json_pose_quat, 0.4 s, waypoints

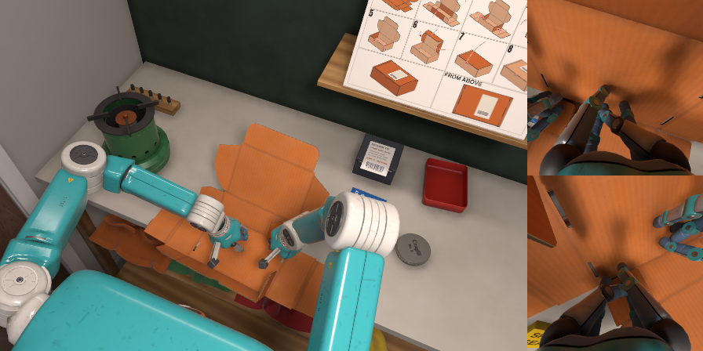R 460 -54 893, 20 31 -93, 88 36 31, 0, tips 0 20 111, 13 0 130, 0 23 130, -18 0 131. L 434 55 882, 27 -19 -94, -76 55 -33, 0, tips 0 -21 113, 18 0 131, 0 -23 129, -18 0 131. Base. Camera -75 -228 1945, 56 23 -80, 39 -92 1
{"right": {"position": [0.460, -0.054, 0.893], "rotation": [0.001, -0.533, -0.825, -0.188], "gripper": 0.000, "thumb": [0.000, 0.020, 0.111], "index": [0.013, 0.000, 0.130], "middle": [0.000, 0.023, 0.130], "ring": [-0.018, 0.000, 0.131]}, "left": {"position": [0.434, 0.055, 0.882], "rotation": [0.077, -0.447, 0.878, -0.150], "gripper": 0.000, "thumb": [0.000, -0.021, 0.113], "index": [0.018, 0.000, 0.131], "middle": [0.000, -0.023, 0.129], "ring": [-0.018, 0.000, 0.131]}, "base": [0.000, 0.000, 0.000]}

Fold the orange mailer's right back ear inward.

{"right": {"position": [0.449, -0.091, 0.910], "rotation": [0.047, -0.417, -0.878, -0.230], "thumb": [0.000, 0.021, 0.110], "index": [0.015, 0.000, 0.130], "middle": [0.000, 0.021, 0.130]}, "left": {"position": [0.433, 0.056, 0.870], "rotation": [0.073, -0.450, 0.878, -0.144], "thumb": [0.000, -0.022, 0.112], "index": [0.017, 0.000, 0.130], "middle": [0.000, -0.020, 0.129], "ring": [-0.017, 0.000, 0.130]}}
